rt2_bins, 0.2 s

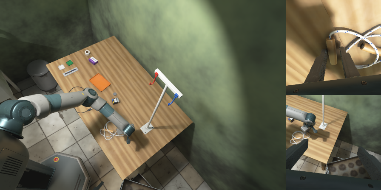R 552 21 534, 33 68 -66, 90 -43 0, 128. L 492 488 30, -20 31 -93, -84 -54 0, 33. Camera 564 32 1423, 2 50 -87, 97 20 13

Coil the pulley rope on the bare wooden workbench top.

0 128 128 128 128 128 128 0 134 119 155 129 129 128 153
